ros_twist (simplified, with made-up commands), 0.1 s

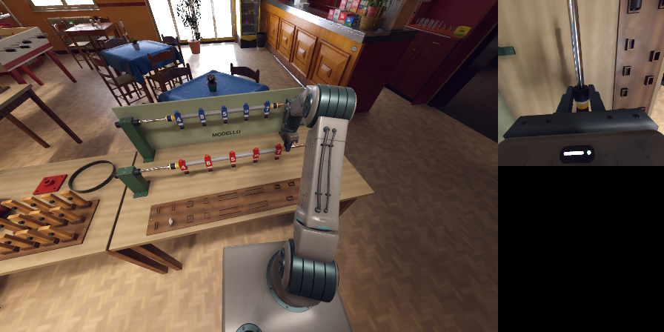R 640 -122 146, 0 -2 -100, -99 -13 0, 28. Base. Camera 1 139 766, 65 -6 -76, -9 -100 0

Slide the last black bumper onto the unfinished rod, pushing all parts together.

twist: {linear: {x: 0.002, y: 0.014, z: 0.001}, angular: {x: 0.00, y: 0.00, z: 0.00}}
gripper: {position: 0.000}
cmd_vel: {linear: {x: 0.000, y: 0.000}, angular: {z: -0.01}}
